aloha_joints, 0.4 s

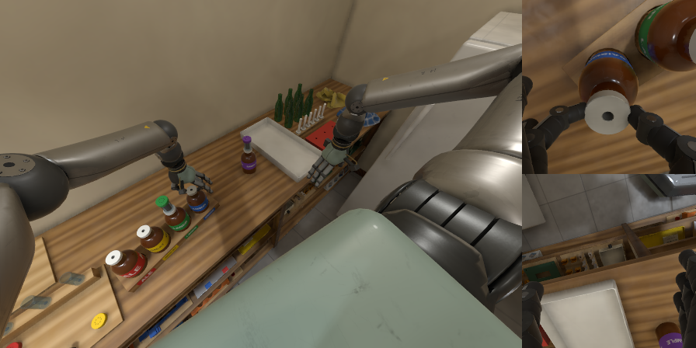R joints -14 110 -13 117 -57 5 29, 358 -503 1098, 0 -1 -100, 0 100 -1, 126, tips 0 -75 145, 23 74 147, 0 74 147, -23 74 147. L joints 91 -4 -121 55 -63 18 45, 611 -6 1032, 1 0 -100, 33 94 0, 33, tips 0 25 143, 23 -79 145, 0 -26 145, -23 -79 145. Torso joints 942. Base. Camera 113 -42 1662, 52 -32 -79, -52 -85 0
[1.587, -0.076, -2.119, 0.965, -1.104, 0.310, 0.781, 0.26, 0.000, 0.025, 0.143, 0.023, -0.079, 0.145, 0.000, -0.026, 0.145, -0.023, -0.079, 0.145, -0.245, 1.922, -0.228, 2.042, -0.995, 0.086, 0.503, 1.00, 0.000, -0.075, 0.145, 0.023, 0.074, 0.147, 0.000, 0.074, 0.147, -0.023, 0.074, 0.147, 0.942, 0.000, 0.000, 0.000]

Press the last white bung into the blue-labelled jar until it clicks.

[1.599, -0.063, -2.107, 0.997, -1.117, 0.302, 0.791, 0.15, 0.000, -0.017, 0.119, 0.023, -0.079, 0.145, 0.000, 0.032, 0.101, -0.023, -0.079, 0.145, -0.233, 1.925, -0.239, 2.047, -0.995, 0.087, 0.505, 1.00, 0.000, -0.075, 0.145, 0.023, 0.074, 0.147, 0.000, 0.074, 0.147, -0.023, 0.074, 0.147, 0.941, 0.000, 0.000, 0.000]
